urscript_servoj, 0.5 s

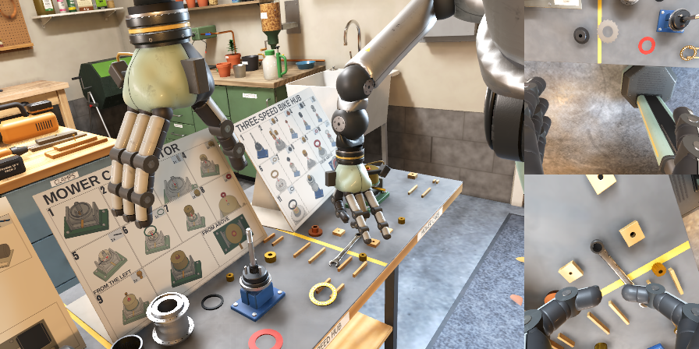R joints 104 20 -125 105 -51 9 20, 476 -60 48, -4 12 -99, -90 43 9, 18, tips 0 -18 129, 23 102 129, 0 17 131, -23 102 129. L joints 2 137 11 121 -71 45 -138, 386 398 360, -1 0 -100, 0 -100 0, 126, tips 0 76 145, 23 -74 147, 0 -74 147, -23 -74 147. Torso joints 801. Base. Camera 23 641 535, 66 -65 -39, -73 -68 -11
servoj([1.8232, 0.3437, -2.1756, 1.8389, -0.8937, 0.1540, 0.3460]) # right
rq_move(219) # right
set_thumb([0.000, -0.018, 0.129]) # right
set_index([0.023, 0.102, 0.129]) # right
set_middle([0.000, 0.017, 0.131]) # right
set_ring([-0.023, 0.102, 0.129]) # right
servoj([0.0326, 2.3857, 0.1873, 2.1088, -1.2417, 0.7834, -2.4050]) # left
rq_move(0) # left
set_thumb([0.000, 0.076, 0.145]) # left
set_index([0.023, -0.074, 0.147]) # left
set_middle([0.000, -0.074, 0.147]) # left
set_ring([-0.023, -0.074, 0.147]) # left
set_torso([0.801])
set_base([0.000, 0.000, 0.0000])

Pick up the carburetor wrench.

servoj([1.8117, 0.2266, -2.2257, 1.7540, -0.8428, 0.2456, -0.1324]) # right
set_middle([0.000, 0.017, 0.130]) # right
set_ring([-0.023, 0.103, 0.129]) # right
servoj([0.0327, 2.3858, 0.1883, 2.1094, -1.2416, 0.7841, -2.4038]) # left
set_base([0.000, 0.000, -0.0001])
